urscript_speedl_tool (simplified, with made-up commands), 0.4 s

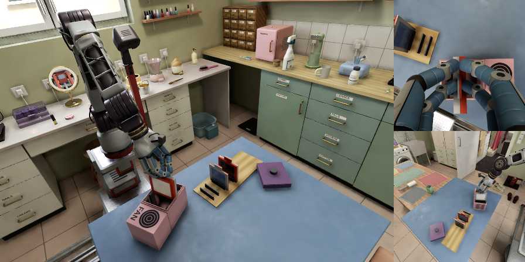R -155 511 533, 36 92 -17, -44 0 -90, 0, tips 18 -7 146, 18 7 146, -18 9 147, -18 -9 147. Base. Camera 725, -5 56 83, 100 9 0

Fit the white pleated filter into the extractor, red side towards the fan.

speedl(in_tool([-0.061, 0.002, 0.086, 0.01, 0.19, 0.00]), a=5)
rq_move(255)
set_thumb([0.000, 0.000, 0.000])
set_index([0.000, 0.000, 0.000])
set_middle([0.000, 0.000, 0.000])
set_ring([0.000, 0.000, 0.000])
set_base([0.000, 0.000, 0.000])
